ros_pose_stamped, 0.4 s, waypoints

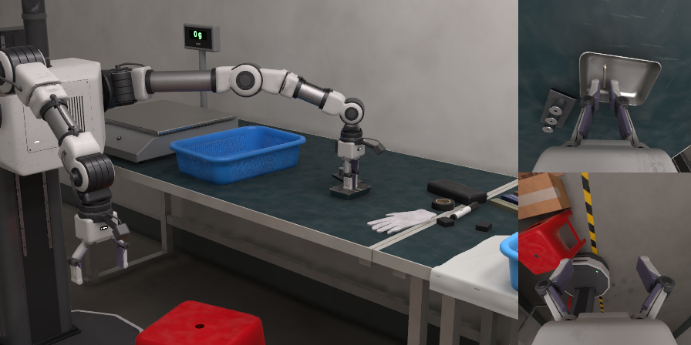R 679 -248 55, 0 0 -100, 0 -100 0, 96. L 614 658 27, 0 0 -100, 10 -100 0, 14. Camera 1919 -1020 694, -68 68 -29, 71 71 -1
right_pose: {position: {x: 0.6794, y: -0.2475, z: 0.0548}, orientation: {x: 1.000, y: 0.000, z: -0.001, w: 0.000}}
right_gripper: {position: 0.0960}
left_pose: {position: {x: 0.6145, y: 0.6585, z: 0.0267}, orientation: {x: -0.999, y: -0.050, z: 0.001, w: 0.001}}
left_gripper: {position: 0.0140}

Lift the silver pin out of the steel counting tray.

right_pose: {position: {x: 0.6793, y: -0.2475, z: 0.0549}, orientation: {x: 1.000, y: 0.000, z: -0.001, w: 0.000}}
left_pose: {position: {x: 0.6147, y: 0.6593, z: 0.0173}, orientation: {x: -0.999, y: -0.045, z: -0.002, w: -0.002}}
